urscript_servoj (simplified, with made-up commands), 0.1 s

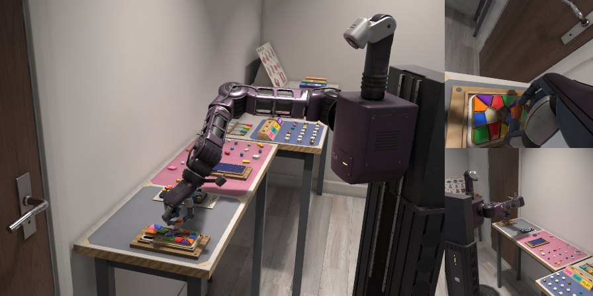R joints 95 24 -113 92 58 -48 67, 572 -5 879, -1 0 -100, 94 34 -1, 13, tips 14 20 90, 14 56 91, 5 36 60, -8 34 53, -17 33 49. Torso joints 626. Base. Camera 735 1097 1500, -23 -91 -34, -97 23 3
servoj([1.6583, 0.4107, -1.9793, 1.6087, 1.0108, -0.8311, 1.1631])
rq_move(214)
set_thumb([0.014, 0.020, 0.090])
set_index([0.014, 0.056, 0.091])
set_middle([0.005, 0.036, 0.060])
set_ring([-0.008, 0.034, 0.053])
set_little([-0.017, 0.033, 0.049])
set_torso([0.626])
set_base([0.000, 0.000, 0.0000])

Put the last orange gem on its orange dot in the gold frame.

servoj([1.6341, 0.4002, -1.9807, 1.5923, 0.9921, -0.8176, 1.1638])
rq_move(216)
set_thumb([0.014, 0.021, 0.090])
set_index([0.014, 0.055, 0.091])
set_ring([-0.008, 0.034, 0.054])
set_little([-0.018, 0.033, 0.049])
set_base([0.000, 0.000, -0.0004])
